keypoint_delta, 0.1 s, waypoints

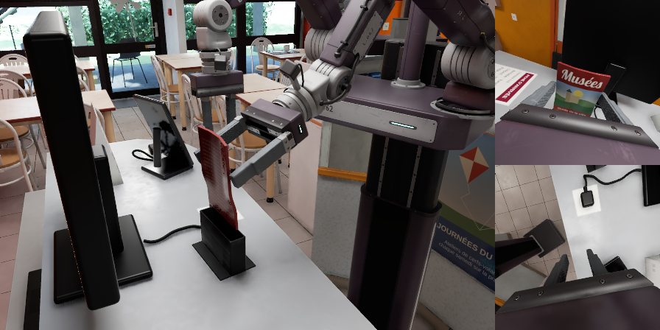R -65 311 843, 3 100 -8, -91 0 -42, 43. L -46 256 552, -74 40 -54, -58 0 81, 98. Camera 434, 0 42 91, 100 1 0

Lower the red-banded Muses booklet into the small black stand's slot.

R500500499496499499504499503 L499529500502501497496501503
